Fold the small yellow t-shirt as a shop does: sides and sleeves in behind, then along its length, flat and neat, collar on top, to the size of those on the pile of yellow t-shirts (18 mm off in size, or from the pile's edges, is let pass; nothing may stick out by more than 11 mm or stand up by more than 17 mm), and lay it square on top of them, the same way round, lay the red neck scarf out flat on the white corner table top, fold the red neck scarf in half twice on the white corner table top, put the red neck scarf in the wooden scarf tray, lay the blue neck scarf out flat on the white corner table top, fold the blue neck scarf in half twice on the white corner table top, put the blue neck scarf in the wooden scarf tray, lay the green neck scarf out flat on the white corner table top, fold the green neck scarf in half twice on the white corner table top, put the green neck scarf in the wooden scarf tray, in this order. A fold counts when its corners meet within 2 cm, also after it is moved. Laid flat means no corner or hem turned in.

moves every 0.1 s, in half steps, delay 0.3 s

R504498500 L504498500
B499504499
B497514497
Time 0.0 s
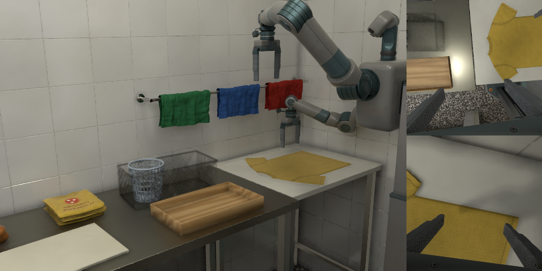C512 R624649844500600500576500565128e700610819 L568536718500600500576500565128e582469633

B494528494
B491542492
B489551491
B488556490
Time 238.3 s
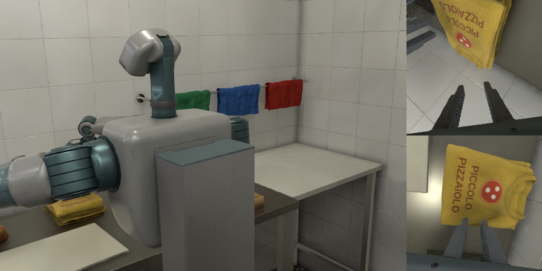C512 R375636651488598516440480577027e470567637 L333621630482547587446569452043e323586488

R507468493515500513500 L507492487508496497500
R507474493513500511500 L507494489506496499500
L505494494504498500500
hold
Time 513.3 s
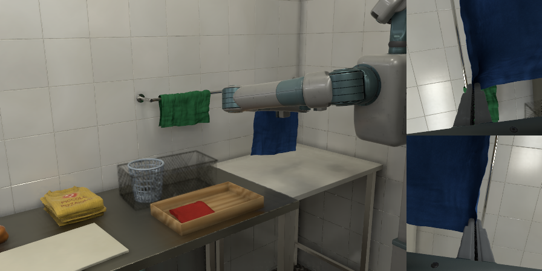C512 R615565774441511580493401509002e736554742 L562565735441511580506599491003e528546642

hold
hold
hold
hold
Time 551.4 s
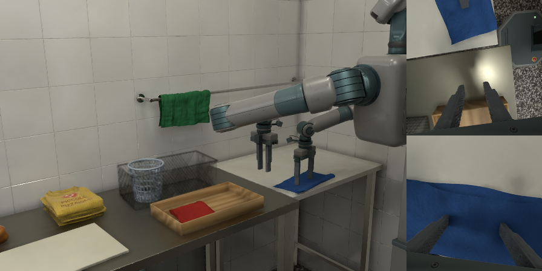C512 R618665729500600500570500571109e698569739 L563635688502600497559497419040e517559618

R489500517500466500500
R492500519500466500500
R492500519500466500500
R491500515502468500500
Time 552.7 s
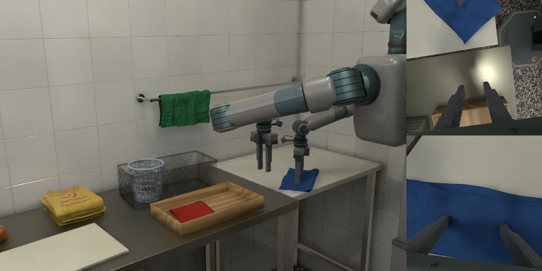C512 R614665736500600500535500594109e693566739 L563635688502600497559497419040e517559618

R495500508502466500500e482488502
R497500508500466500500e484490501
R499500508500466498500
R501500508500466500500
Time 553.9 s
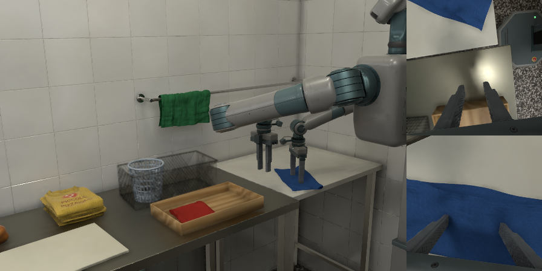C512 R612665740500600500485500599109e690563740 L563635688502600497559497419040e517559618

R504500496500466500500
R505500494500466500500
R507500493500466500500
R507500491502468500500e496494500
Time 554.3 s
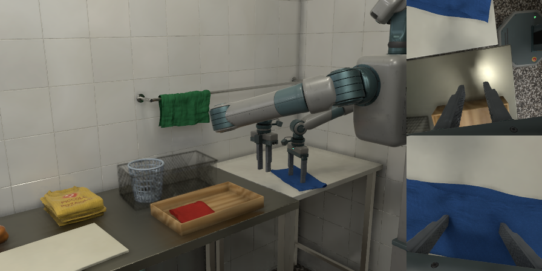C512 R612665741500600500469500595109e690562740 L563635688502600497559497419040e517559618

R509500489502474500500e496494500
R509500487500480500500e498496500
R509500487500486500500
R507500491500490500500
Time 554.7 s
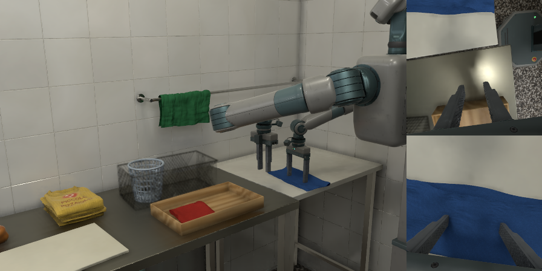C512 R612665740500600500450500587109e690562740 L563635688502600497559497419040e517559618

R507500493
R506500496500496500500
hold
hold
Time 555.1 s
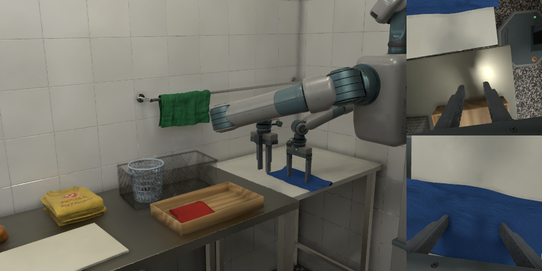C512 R613665738500600500442500582109e690561740 L563635688502600497559497419040e517559618

hold
R505500494
R509500489
hold
hold
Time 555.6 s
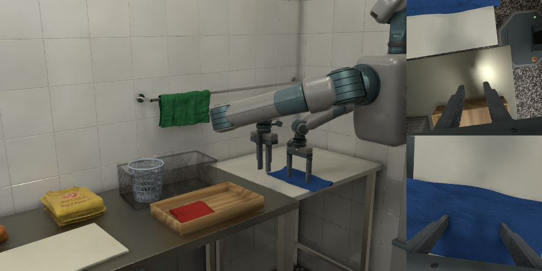C512 R613665738500600500441500581109e691561741 L563635688502600497559497419040e517559618

R506496496
R504490498
R504480498
R502470498502500500497
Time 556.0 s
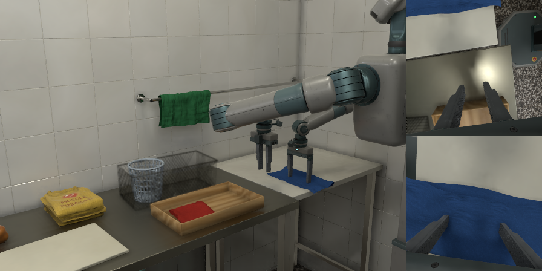C512 R614665737500600500441500581109e691561741 L563635688502600497559497419040e517559618

R505464492504500504500
R509460485509500507495
R514456479515500511500
R520452472519500514494
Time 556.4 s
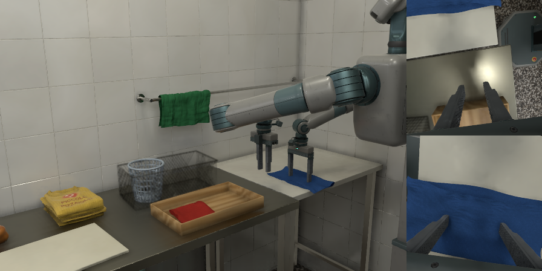C512 R615664737500600500441500581109e692559741 L563635688502600497559497419040e517559618

R523456466523500516500
R527464460524500518494e539486509
R530476453526500518500e534502503
R530486449526500520494e532516499
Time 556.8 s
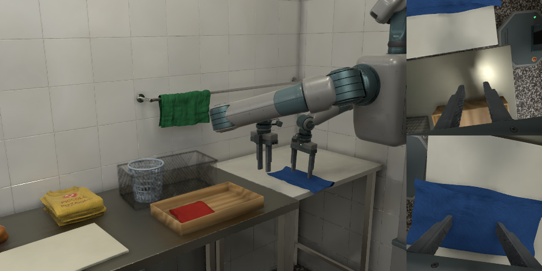C512 R616656734495600507441491580095e697556743 L563635688502600497559497419040e517559618

R532494445524500518500
R532498445524500518495
R534498445524500518500
R534500445524500518494
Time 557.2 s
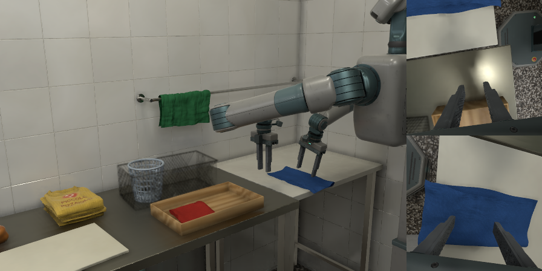C512 R621652727485597521443474578083e703555744 L563635688502600497559497419040e517559618

R532498445524500518500
R532500445526500518496
R532508447524500518500
R530518451524500518500
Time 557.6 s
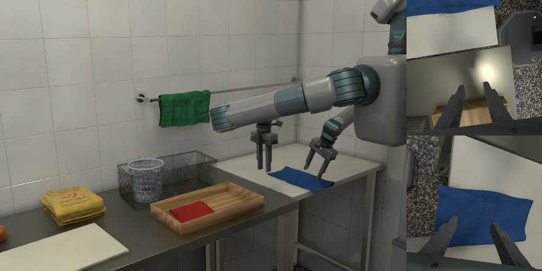C512 R626652719476591534446458573072e707562742 L563635688502600497559497419040e517559618

R527530458519500516500e503564470
R523540462517500513496
R518540472513500509500
R512538479511500507504
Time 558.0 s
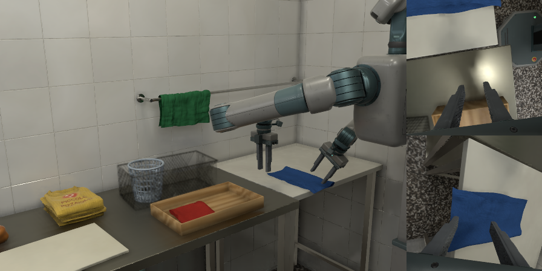C512 R631653711467583546451444567068e709573738 L563635688502600497559497419040e517559618

R505538492511500507500
R498542500513500509500
R491544513511500507500
R486538521509500507500
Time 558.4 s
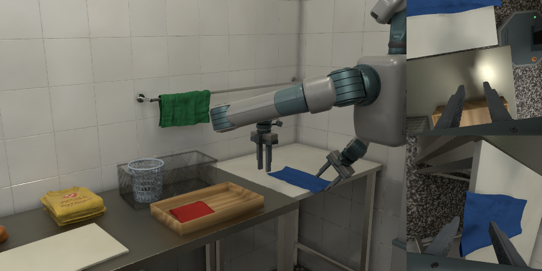C512 R634659706462576552455435562068e710582733 L563635688502600497559497419040e517559618

R478526528e492498501
R477514532502500502503
R478504530
R484500523
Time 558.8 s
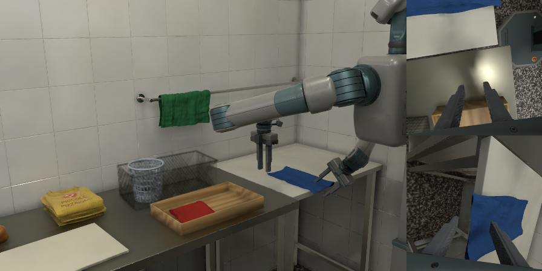C512 R632666707459571557458430558068e710588730 L563635688502600497559497419040e517559618

R491496513
R497490506500500500490
R502482498
R505476494500500500479
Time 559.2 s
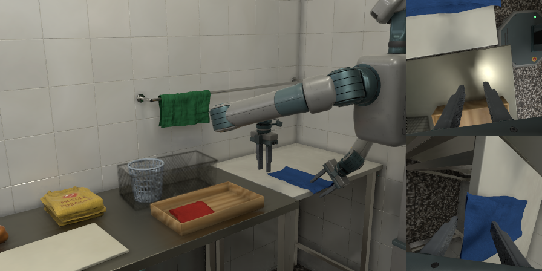C512 R629668712458571557458429557071e708586731 L563635688502600497559497419040e517559618

R507472491
R505468494500500502490
R507474489
R505476492502500502491
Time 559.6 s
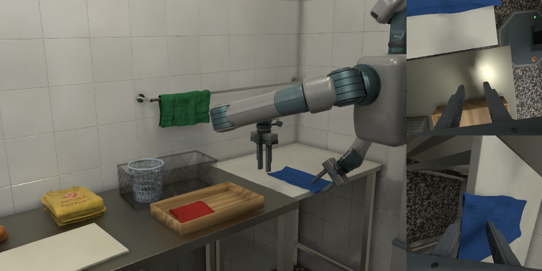C512 R629667712459571557458429557050e708585732 L563635688502600497559497419040e517559618

R507488489
R505494492
hold
hold
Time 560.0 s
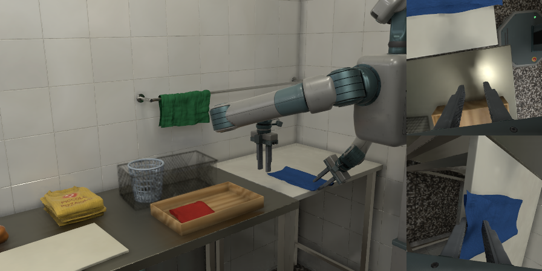C512 R630662711458571557458429557032e709584732 L563635688502600497559497419040e517559618

hold
hold
hold
hold
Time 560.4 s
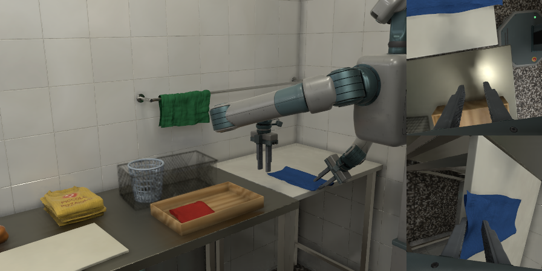C512 R630662710458570557458429557032e709585732 L563635688502600497559497419040e517559618

R504500500
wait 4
R504502496500500500490e494496502
R505504494500500500482
R505506492
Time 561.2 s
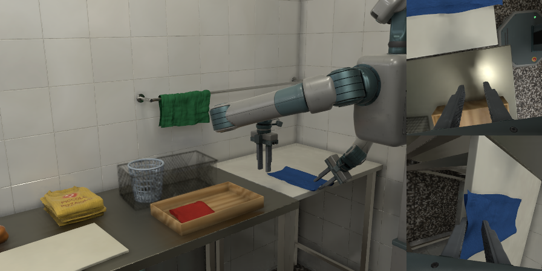C512 R631662710458570557458429557032e710585732 L563635688502600497559497419040e517559618

R505506492500500500486
R507508491
R507508491
R507506491
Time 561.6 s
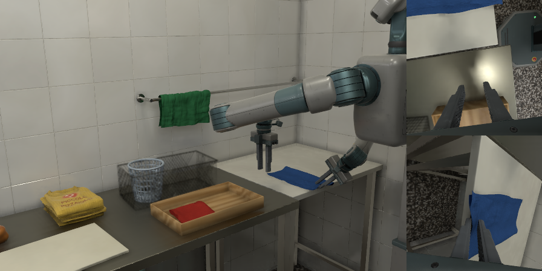C512 R631663710458570557458429557003e709585732 L563635688502600497559497419040e517559618

hold
hold
hold
hold
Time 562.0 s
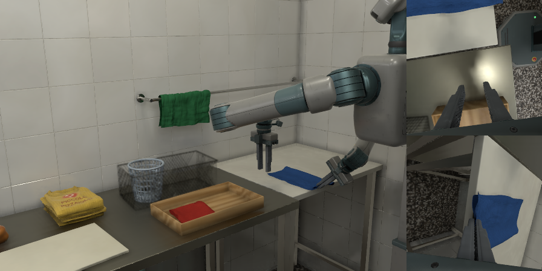C512 R632664709458570558459428556002e709586731 L563635688502600497559497419040e517559618

R504500498496500496500
R504496496494500495500
R504488498489500493500
R502480498485500491500
R500470500483500487500
R500462498481500486500
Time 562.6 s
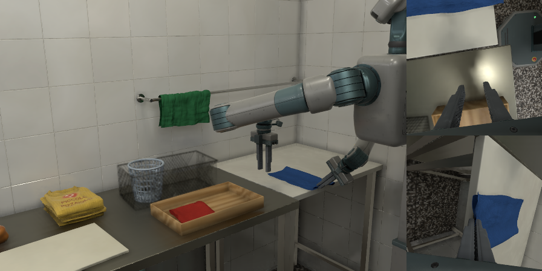C512 R632664709459571557458429557002e709585731 L563635688502600497559497419040e517559618

R502456496479500484500
R502452496477500484500e493434533
R502450498477500484500
R502448498476500482500
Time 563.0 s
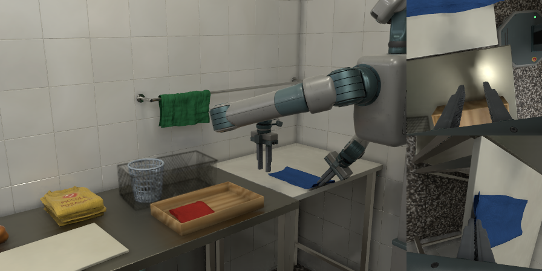C512 R632660709463578551454437563002e709580734 L563635688502600497559497419040e517559618

R502444498476500482500
R502442496476500482500
R502440496479500484500
R502440496479500484500
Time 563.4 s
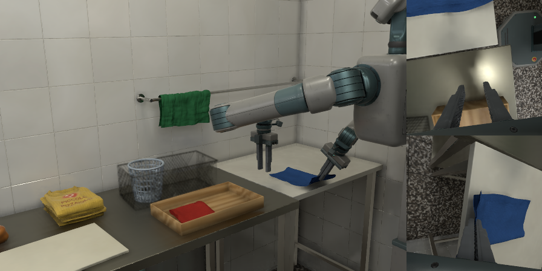C512 R632653708470586542449448569002e708570739 L563635688502600497559497419040e517559618

R504440496479500484500
R504440498479500486500
R502438496481500488500e495434514
R502438496483500487500
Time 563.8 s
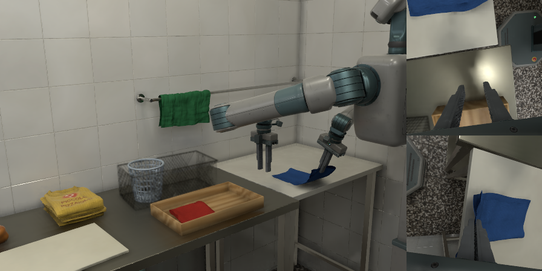C512 R632644708478593530445463575002e707559743 L563635688502600497559497419040e517559618

R502440496485500489500
R502444496485500489500
R502450496487500491500
R502456496489500493500
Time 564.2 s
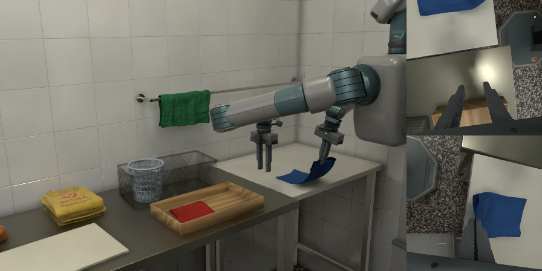C512 R632634708486597519442477578002e707549746 L563635688502600497559497419040e517559618

R502466496494500495500
R502474498496500494500
hold
R502492498498500498500
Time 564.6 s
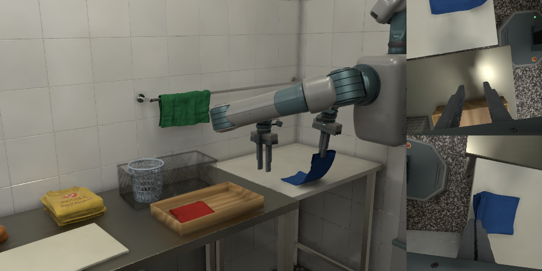C512 R632625708492599511441486580002e707542747 L563635688502600497559497419040e517559618

hold
hold
hold
hold
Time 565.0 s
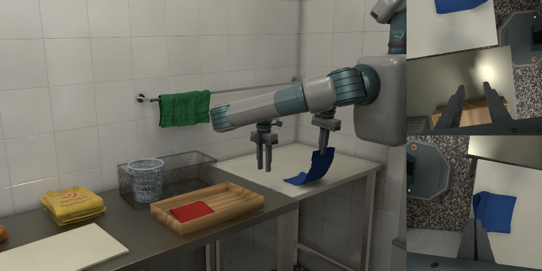C512 R632622707494599509441489580002e706540747 L563635688502600497559497419040e517559618

R500506502498500498500
R499512506494500495500
R497524512487500491500
R493530517483500487500
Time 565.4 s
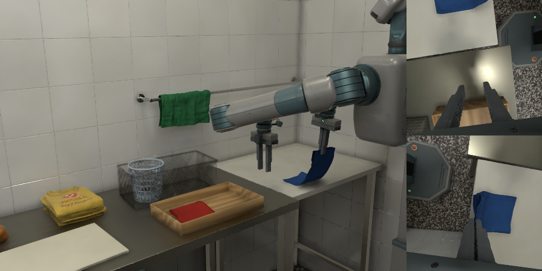C512 R632622708494599509441489580002e706540747 L563635688502600497559497419040e517559618

R490536523481500486500
R488536525481500486500
R486534527481500488500
R484530527483500487500
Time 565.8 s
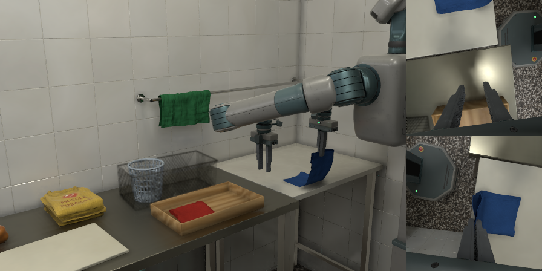C512 R632626710499600502441498580002e706541747 L563635688502600497559497419040e517559618

R484530529483500489500
R482530528485500489500
R482532530487500491500
R482532530489500491500
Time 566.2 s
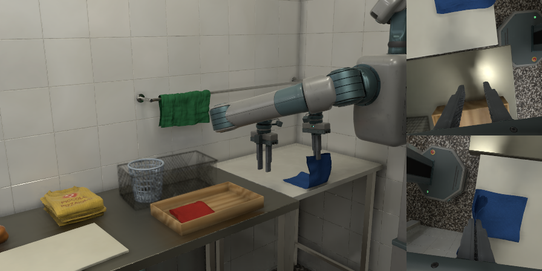C512 R629632715507599491441511580002e704544746 L563635688502600497559497419040e517559618

R482532530489500491500
R484534527489500491500
R484534527489500493500
R482534528491500493500
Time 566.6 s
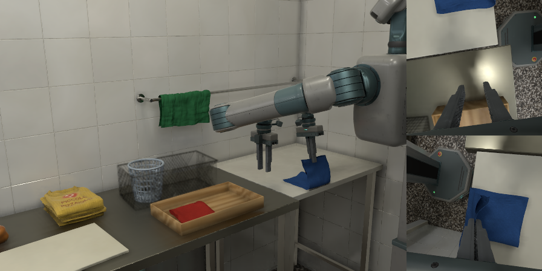C512 R626637719512598484442520579002e699548745 L563635688502600497559497419040e517559618

R482532530491500493500
R482534528491500493500
R482532528491500493500e452520484
R480534528491500493500
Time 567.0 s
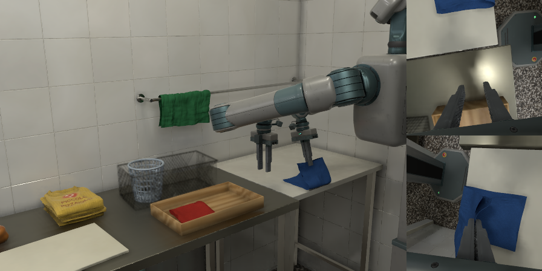C512 R623643724517596477443529577002e694552744 L563635688502600497559497419040e517559618

R480534528491500493500
R482534528491500493500
R482530524492500495500
R484528523492500495500
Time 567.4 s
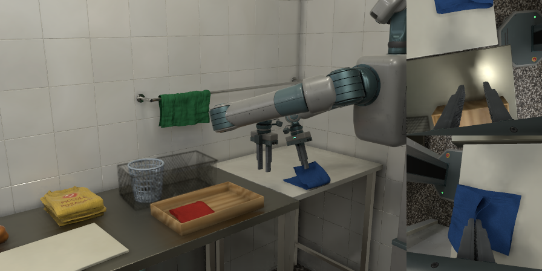C512 R620649729522593472444536575002e686555741 L563635688502600497559497419040e517559618

R487522517
R491518513496500496500
hold
hold
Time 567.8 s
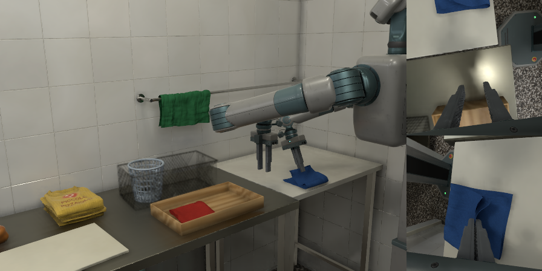C512 R617654733525591467446542573002e678560737 L563635688502600497559497419040e517559618

hold
hold
hold
R498504504498500498500 L508498499500496500500
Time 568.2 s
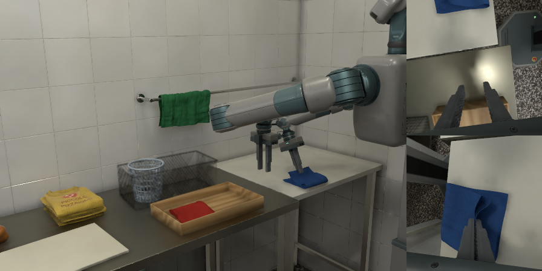C512 R615656735526590466446543573002e674562735 L563635688502600497559497419040e517559618

R495510508494500497500 L516498499502490500505
R491516513494500495500 L528500500504482502500
R491516513494500495500 L536500499506476501504
R493514511494500495500 L546500500506468501500
R495510508 L554500501508462501504
R496506504 L561502505508458503500
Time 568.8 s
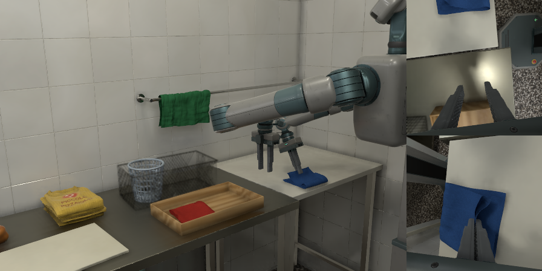C512 R615657736527589464447545572002e670564733 L564635688502600498561497421045e517560618

R498504502 L567504506508456503505
R502500502500500500500 L567504510510456503500
L567504512510456503505
L565506515510456501500e535528537
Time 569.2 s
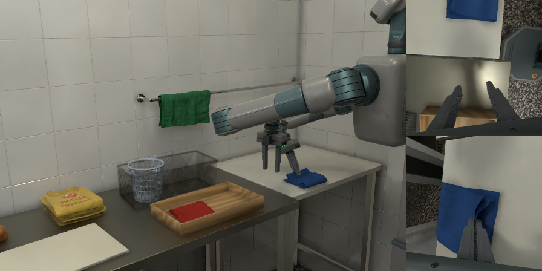C512 R613660738530587460449550570002e663566728 L572636688501600503576501436053e519563620

L566506517510456501504
L566508519508456501500
L568508520508456503505
L566508525508456503500
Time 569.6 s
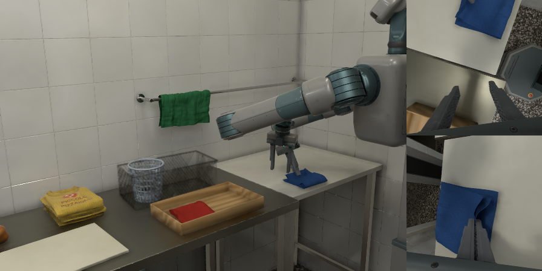C512 R613660739530587460449550570002e662567728 L583637691497600508590506456063e524568626

L566508527510456503504
L564510527510456501500
L563510529510456501506
L565514533510456499500
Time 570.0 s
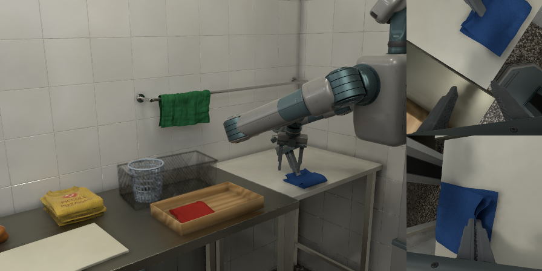C512 R613660739530587460449550570002e662567727 L592638693494599511597508477072e532574633

L567516535510456497505
L569520538510456495500
L572522540510456495505e571536536
L572524542512456495500e573534536
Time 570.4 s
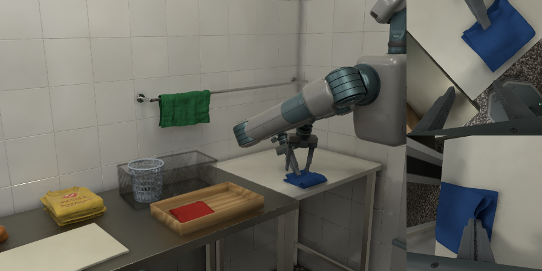C512 R613660739530587460449550570002e662567727 L603640699490598514599509505082e542580640

R502498496 L570526542512458495504
L568526542510460495500
L564526541510462495500
L555522536508468497500
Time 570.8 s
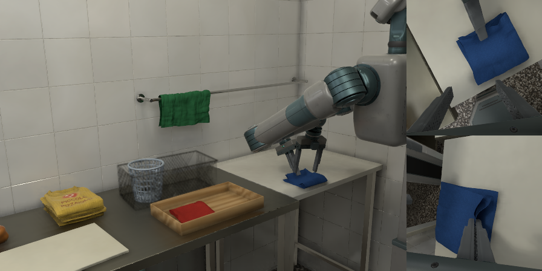C512 R613660739530587460449550570002e662567727 L614644706488598516595506530092e554586646

L547518530508474497504
L536514523506480498500
L526510518506484498500
L515506511
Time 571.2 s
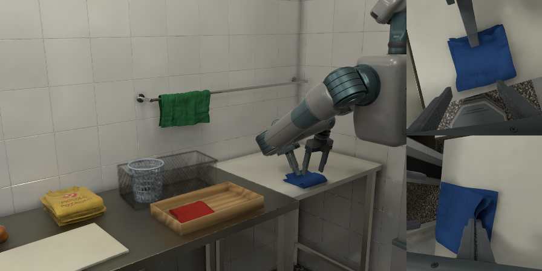C512 R613660739530587460449550570002e662567728 L625649713487597518586502550096e566592650

hold
hold
hold
hold
